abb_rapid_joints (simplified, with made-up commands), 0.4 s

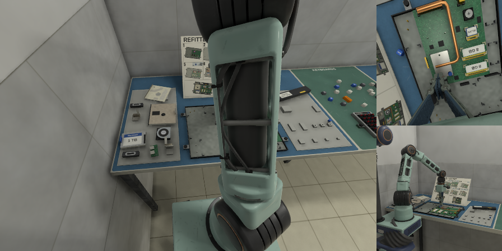R joints -26 25 -49 113 24 52 55, 447 -105 895, 1 1 -100, -100 1 -1, 0. Torso joints 270. Base. Head -6 52. Camera -9 128 1399, 61 -6 -79, -10 -99 0
MoveAbsJ [-25.8,24.8,-48.8,112.9,24.1,52.3,55.3], v10, fine, tool0;
g_MoveTo 0.0;
Set_torso [269.8];
Set_base [0.0,0.0,0.0];
Set_head [-5.9,52.0];

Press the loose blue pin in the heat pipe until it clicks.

MoveAbsJ [-25.9,24.1,-49.3,112.5,23.0,53.5,55.7], v20, fine, tool0;
g_MoveTo 0.4;
Set_torso [268.5];
Set_base [0.1,0.0,0.0];
